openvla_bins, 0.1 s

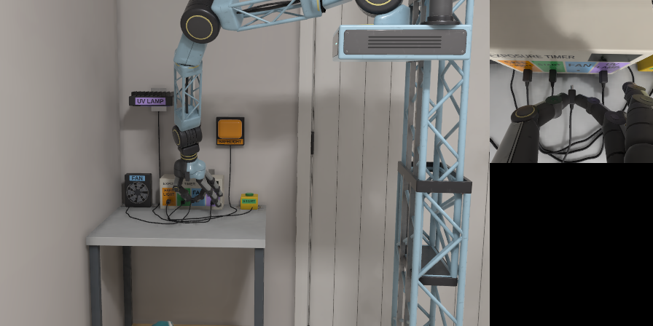R -195 125 2231, 1 81 58, 100 3 -6, 8, tips 0 -15 174, 30 99 175, 0 16 177, -30 100 175. Base. Camera 534, 0 -99 -15

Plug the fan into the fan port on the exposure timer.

131 131 133 128 128 128 0 128 128 128 128 128 128 128 128 128 128 128 128 128 128 128
